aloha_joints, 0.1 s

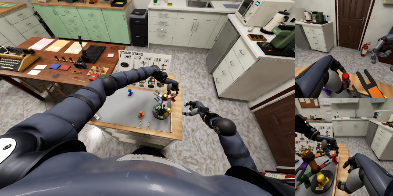R joints -18 32 -5 136 25 -58 57, 411 -180 184, 18 57 -80, 96 -29 1, 26, tips 15 19 124, 15 76 126, 6 44 74, -10 40 66, -21 40 59. L joints 65 4 -87 47 123 -53 -26, 533 -124 148, -54 -31 -78, -51 86 1, 13, tips 15 -26 125, 15 -62 126, 7 -45 64, -10 -42 58, -21 -41 53. Torso joints 878. Base. Head 8 57. Camera 119 9 716, 54 8 -84, 14 -99 0
[1.143, 0.076, -1.518, 0.826, 2.154, -0.918, -0.458, 0.13, 0.015, -0.026, 0.125, 0.015, -0.062, 0.126, 0.007, -0.045, 0.064, -0.010, -0.042, 0.058, -0.021, -0.041, 0.053, -0.317, 0.566, -0.089, 2.365, 0.437, -1.019, 0.995, 0.27, 0.015, 0.019, 0.124, 0.015, 0.076, 0.126, 0.006, 0.044, 0.074, -0.010, 0.040, 0.066, -0.021, 0.040, 0.059, 0.878, 0.000, 0.000, 0.000, 0.139, 0.998]

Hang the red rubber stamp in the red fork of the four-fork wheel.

[1.138, 0.114, -1.526, 0.891, 2.140, -0.895, -0.433, 0.00, 0.016, -0.036, 0.122, 0.017, -0.052, 0.123, 0.007, -0.045, 0.064, -0.010, -0.041, 0.059, -0.021, -0.041, 0.053, -0.318, 0.568, -0.086, 2.364, 0.441, -1.016, 0.995, 0.27, 0.015, 0.018, 0.124, 0.015, 0.076, 0.126, 0.006, 0.044, 0.074, -0.010, 0.040, 0.066, -0.022, 0.040, 0.058, 0.878, 0.000, 0.000, 0.000, 0.139, 0.998]
